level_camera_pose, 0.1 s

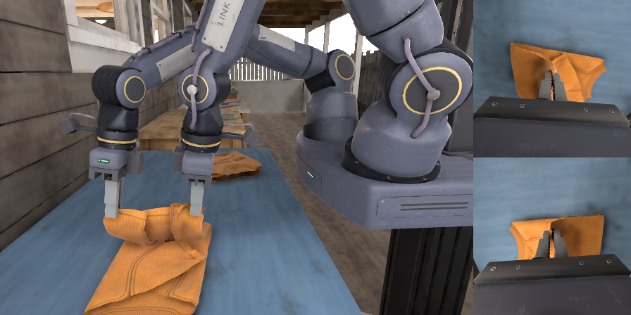R -233 241 491, -16 99 -7, -4 6 100, 7. L -79 241 494, -13 99 10, 3 11 -99, 4. Base. Camera 363, 0 28 96, 100 2 0
R442560373484599493496506600007 L480560374487599510503511401004 B500500500

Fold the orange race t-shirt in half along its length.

R442565368481598493496506600008 L481565369486598512504512401003
